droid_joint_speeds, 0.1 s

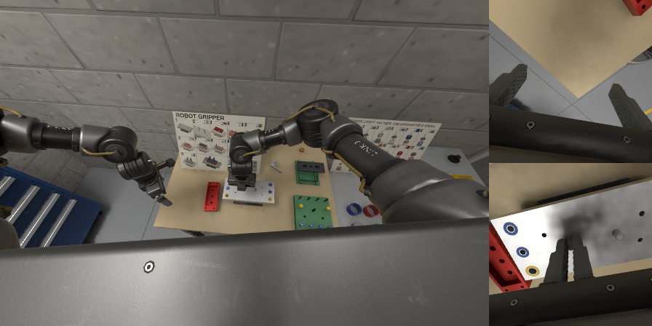R joints 71 -1 -114 86 -65 -18 7, 407 -13 76, 0 0 -100, -16 -99 0, 8. L joints 86 44 -126 120 -57 -20 -84, 384 306 152, 0 0 -100, -90 -43 0, 110. Torso joints 914. Base. Camera 117 -4 794, 51 -3 -86, -6 -100 0

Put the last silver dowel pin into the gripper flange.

[0.00, -0.01, 0.00, 0.01, -0.01, -0.01, 0.01, 0.80, 0.00, 0.01, 0.00, 0.01, 0.00, -0.01, 0.01, 0.36, 0.000, 0.000, 0.000, 0.00]
